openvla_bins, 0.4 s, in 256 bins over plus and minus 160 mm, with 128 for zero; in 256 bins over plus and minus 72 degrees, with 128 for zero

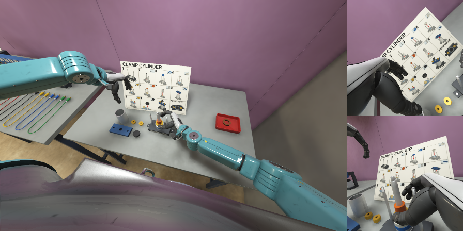R -69 27 639, -83 10 54, 12 -93 36, 46, tips 15 17 125, 21 77 125, 4 77 125. L -236 -102 546, 0 58 81, -25 79 -56, 74, tips 15 -2 124, 24 -91 125, 7 -91 125. Base. Head 14 54. Camera 634, 0 -58 -81

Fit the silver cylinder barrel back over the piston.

181 133 112 128 128 128 123 128 128 128 128 128 128 128 128 128 102 143 159 128 128 128 197 128 128 128 128 128 128 128 128 128 128 128 128 128 128
